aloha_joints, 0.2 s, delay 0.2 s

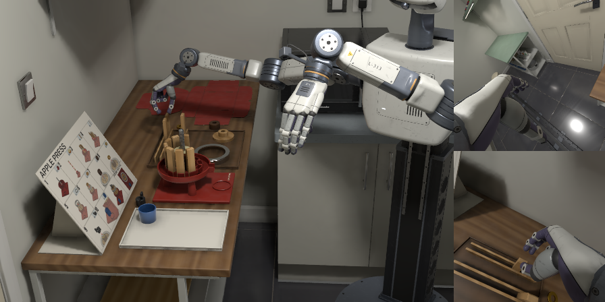R joints -38 62 77 50 70 -65 -7, 194 -893 142, 23 13 -96, 51 -86 0, 23, tips 15 28 124, 24 65 125, 7 66 126, -10 40 66, -22 39 59. L joints 102 1 -69 68 59 -98 61, 621 -71 417, 0 0 -100, -100 0 0, 96, tips 15 12 123, 21 -106 124, 4 -106 125, -13 -107 122, -28 -104 102. Torso joints 720. Base. Camera 1753 583 1059, -71 -54 -46, -59 81 -4
[1.787, 0.018, -1.206, 1.194, 1.037, -1.713, 1.057, 1.00, 0.015, 0.012, 0.123, 0.021, -0.106, 0.124, 0.004, -0.106, 0.125, -0.013, -0.107, 0.122, -0.028, -0.104, 0.102, -0.668, 1.080, 1.342, 0.868, 1.226, -1.135, -0.125, 0.24, 0.015, 0.028, 0.124, 0.024, 0.065, 0.125, 0.007, 0.066, 0.126, -0.010, 0.040, 0.066, -0.022, 0.039, 0.059, 0.720, 0.000, 0.000, 0.000]

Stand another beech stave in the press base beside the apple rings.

[1.787, 0.017, -1.206, 1.192, 1.037, -1.713, 1.057, 1.00, 0.015, 0.012, 0.123, 0.021, -0.106, 0.124, 0.004, -0.106, 0.125, -0.013, -0.107, 0.122, -0.028, -0.104, 0.102, -0.652, 1.074, 1.317, 0.857, 1.225, -1.115, -0.135, 0.24, 0.015, 0.028, 0.124, 0.024, 0.066, 0.125, 0.007, 0.066, 0.126, -0.010, 0.040, 0.066, -0.021, 0.039, 0.059, 0.720, 0.000, 0.000, 0.000]
